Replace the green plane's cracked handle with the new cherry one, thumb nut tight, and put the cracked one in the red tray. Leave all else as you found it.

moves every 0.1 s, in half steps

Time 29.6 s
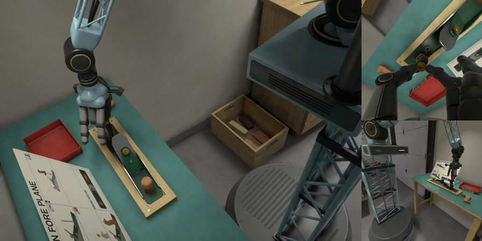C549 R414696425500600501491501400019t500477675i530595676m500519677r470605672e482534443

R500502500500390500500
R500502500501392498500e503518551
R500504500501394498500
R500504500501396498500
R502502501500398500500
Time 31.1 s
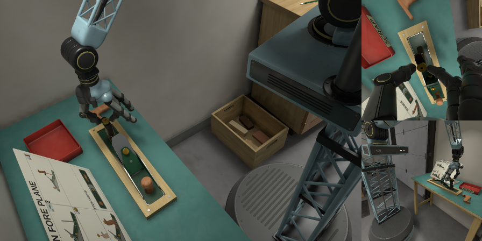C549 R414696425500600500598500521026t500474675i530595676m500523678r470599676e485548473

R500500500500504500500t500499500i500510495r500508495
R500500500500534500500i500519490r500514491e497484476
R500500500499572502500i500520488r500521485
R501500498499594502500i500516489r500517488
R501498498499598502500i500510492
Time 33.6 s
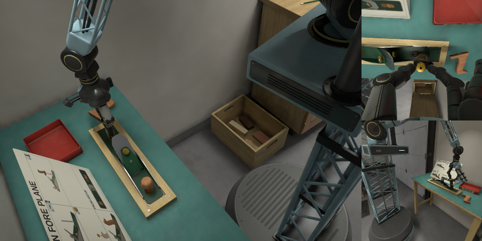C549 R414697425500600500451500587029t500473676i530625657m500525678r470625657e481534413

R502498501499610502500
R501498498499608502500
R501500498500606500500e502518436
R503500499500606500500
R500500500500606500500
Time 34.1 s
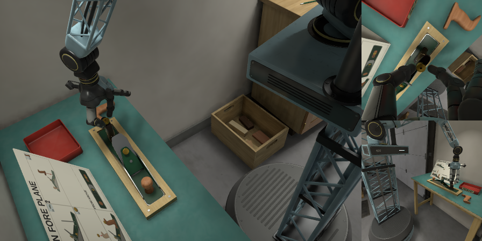C549 R414697425500600500544500590029t500473676i530625657m500525678r470625657e481537398

R500500500499606502500
R500500500499602502500
R501500498499600502500
R501498498500598500500
R502500501500598500500t500502500m500497500e504534444
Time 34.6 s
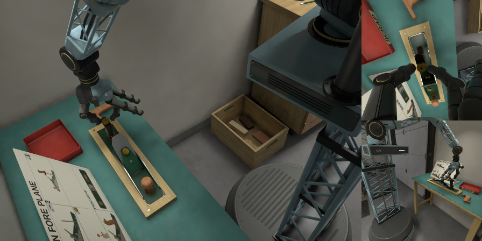C549 R414697425500600500598500521029t500473676i530625657m500525678r470625657e482543385

R502502501500598500500t500504500m500495500e508556419
R501500498500590500500e512574403
R500500496500558500500t500504500m500495500e510560429
Rt500501500m500498499
Rt500503499i500496503m500494498r500497503
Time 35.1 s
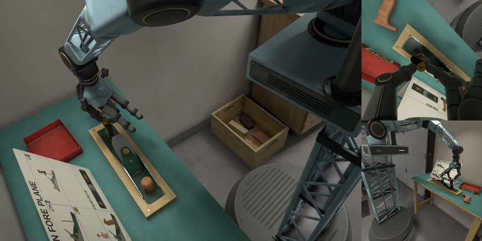C549 R414697425500600500595500469022t500476676i530624657m500521678r470625657e484555369

R501500503t500506498i500493506m500490496r500493506
Rt500505498i500493506m500491497r500493506
Rt500504499i500492506m500494498r500492506
R501500503500492500500t500503499i500492506m500495499r500492506
R501500503500460500500i500492506r500493505e493458548
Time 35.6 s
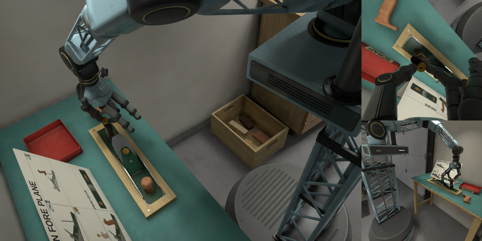C549 R414697425500600500596500474021t500476675i530614666m500520678r470614666e484555369

R501500503500424500500i500493505r500493504e489436578
R500498504500404500500t500504499i500493504m500494498r500495503
R501498503501402498500t500504499i500494503m500492497r500494504
R499500497501402498500t500506499i500493504m500491497r500492505
R501500498500400500500t500507498i500492504m500491497r500492505
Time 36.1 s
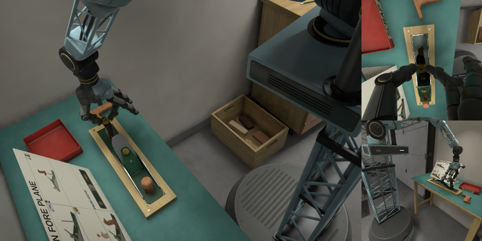C549 R414697425500600500584500554019t500476675i530604672m500519678r470604672e482544385

R503500499500398500500i500492504m500489496
R503500499501398498500i500493503r500495502
R503500499501398498500i500496502
R504500500501396498500r500497501
R504500500501394498500i500498501r500496501
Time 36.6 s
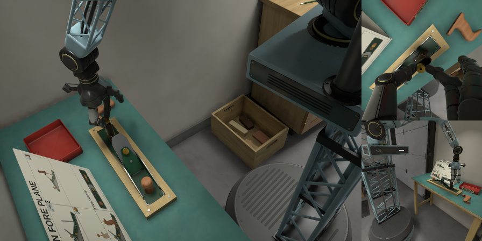C549 R413697425499600501508499600019t500476676i530596676m500519678r470598675e481537398

R504502500501392498500
R504502502501390498500
R505502503501388498500
R505502503501388498500e499492555
R505502503501388498500
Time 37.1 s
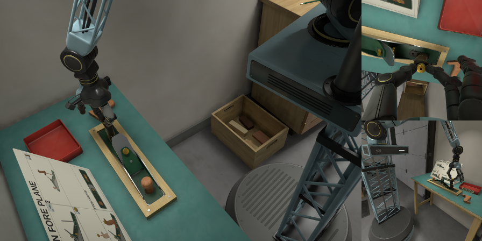C549 R413697425499600500421499561019t500476676i530595676m500519678r470594676e481533412

R504502505502388496500
R504502505502388496500
R504502506501390498500
R504502506501390498500
R502502505501388498500
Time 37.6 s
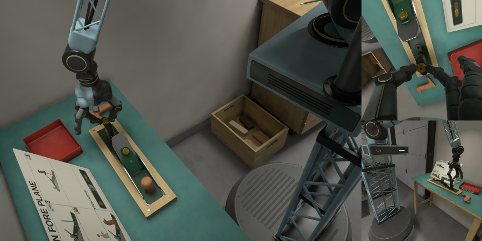C549 R414696424500600500406500467019t500476675i530595676m500519678r470594676e481532426

R500502504501388498500
R500502504501388498500
R500502504500388500500
R498502504500388500500
R498502504502388501500
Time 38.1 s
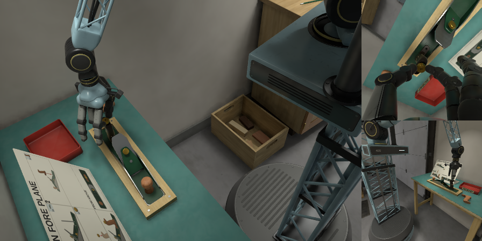C549 R414696424500600500477500403019t500476676i530595676m500519678r470594676e482534442

R496502503503388499500e502514548
R497502501503390499500
R502502501501392498500
R502502501501396498500
R502502501501398498500
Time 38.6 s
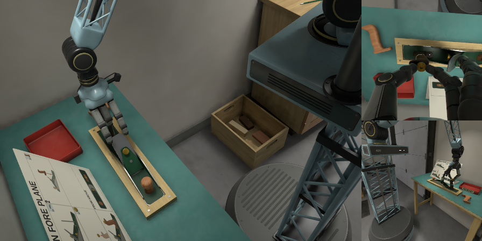C549 R414696424500600500566500425019t500477675i530595676m500519678r470594676e483538455

R502502501500398500500
R502502501500398500500
R501502503501398498500t500504499m500494498
R500502500501400498500t500501500m500499500
R500502500500412500500t500499500m500501500e508532549
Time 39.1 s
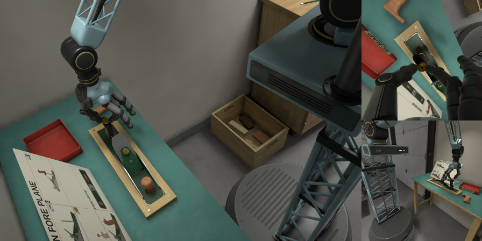C549 R414696425500600500600500506021t500477675i530595676m500521678r470594676e484544467

R502502501500446500500e508528542
Rt500498500m500500499
R502502501500498500500t500498500e501510512
Rt500496500i500504498m500503500r500504498
Rt500497500m500503500
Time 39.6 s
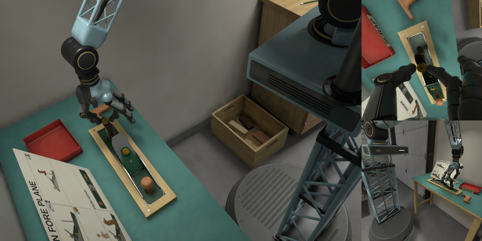C549 R414696425500600500598500522026t500474676i530596675m500523678r470596675e486549474

Rt500498500
R501500498500512500500i500513493r500514493e497492487
R500500500500546500500i500516491r500518490
R500500500499580502500i500516490
R500500500499596502500i500514490r500515489e492470453
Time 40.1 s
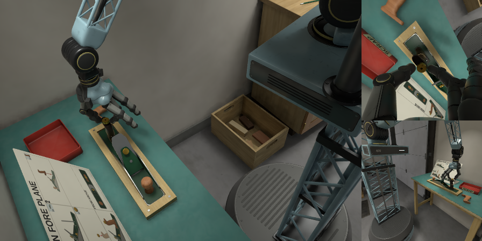C549 R414697425500600500599500483029t500473676i530613666m500525678r470614665e485546469

R500498500498598499500i500511492r500511492
R500498500498598499500i500508494r500509493
R499498502500600500500i500505496
R500500500499602502500i500503498
R501500498499604502500r500502498
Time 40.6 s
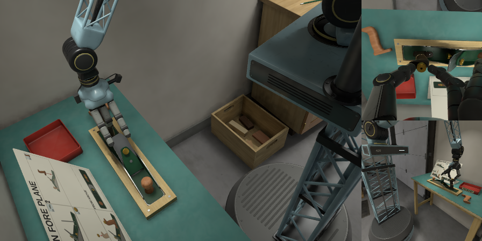C549 R414697425500600500549500413029t500473676i530625657m500525678r470622659e483539457

R500500500498606499500
R500498500498610499500
R499498502500612500500
R501498503499612502500i500502498
R502500501499610502500
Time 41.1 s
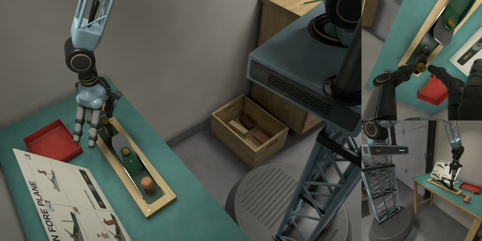C549 R414697425500600500454500411029t500473676i530623659m500525678r470622659e482535444

R501500503500610500500
R502498501498612499500
R502498501497612501500
R503500504499612502500
R501500503500612500500i500503497
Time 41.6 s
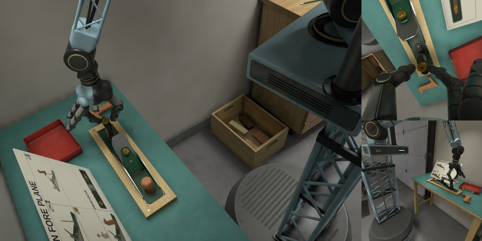C549 R414697425500600500400500491029t500473676i530623659m500525678r470622659e481533430

R500500500500610500500
R500500500500610500500
R502500501499612502500
R502498501499612502500e500506435
R502498501499612502500
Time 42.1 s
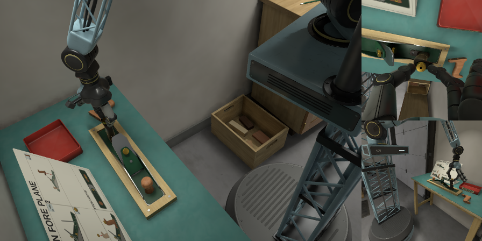C549 R414697425500600500439500579029t500473676i530622659m500525678r470622659e481533415

R500498500500610500500
R500500500500610500500
R500500500499608502500
R501500498499608502500
R503500499500606500500
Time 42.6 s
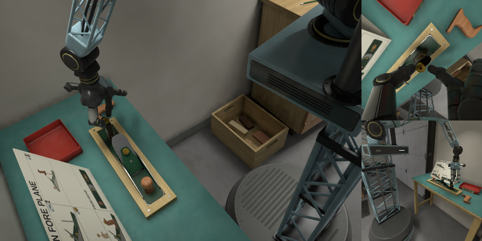C549 R414697425500600500532500595029t500472676i530622659m500525678r470623659e481537400

R501500498500606500500
R500500500502604501500
R500500500499602502500
R500498500499600502500
R500498500500598500500i500502498r500502498
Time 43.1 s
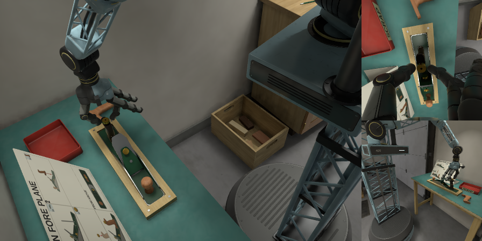C549 R414697425500600500595500532029t500472676i530622659m500525678r470623659e482542387

R501500498500596500500t500503500m500497500e505538437
R501502498500596500500t500504500m500496500e509562412
R501502498500582500500t500504500i500503497m500496500e512574407
R499500497502546501500t500504500m500496500
Rt500501500m500499500
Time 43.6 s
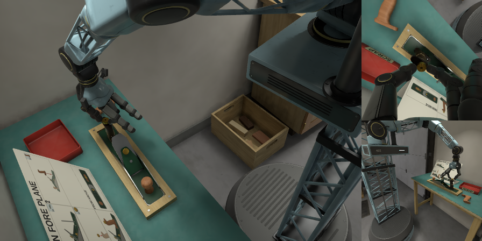C549 R414697424500600500595500469022t500476676i530621660m500521678r470622660e484555369

R503498504500500500500t500503499i500502498m500495498r500502498
Rt500506498i500498502m500491497r500498502
Rt500507497i500494505m500489496r500493505
Rt500506498i500492506m500493498r500491507
R502500501500484500500i500492506r500492506e497488514
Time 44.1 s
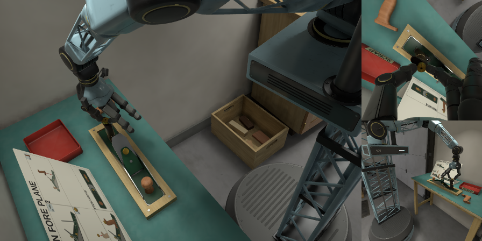C549 R414697425500600500596500470020t500476675i530614666m500520677r470614666e484555369

R501502503500448500500i500494504r500492505e492450559
R501500503500418500500t500504499i500495503m500495499r500494504e488432588
R501498503500404500500t500505498m500493498r500495503
R501500503501400498500t500506498i500494503m500492497r500493504
R501500498501400498500t500507498i500493504m500491497
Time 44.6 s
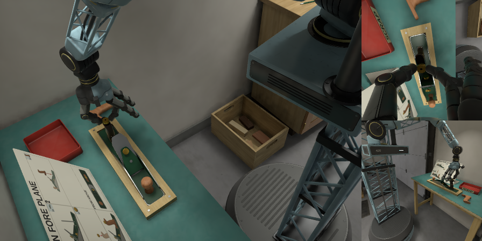C549 R414697425500600501590500544020t500476675i530606671m500519677r470605672e482543385

R502500501501400498500t500508498i500493504m500490497r500494503
R501498503500400500500i500493504r500495502
R502500501501398498500t500507498m500491497r500495502
R502500501501396498500i500496502r500495502
R501500503501394498500
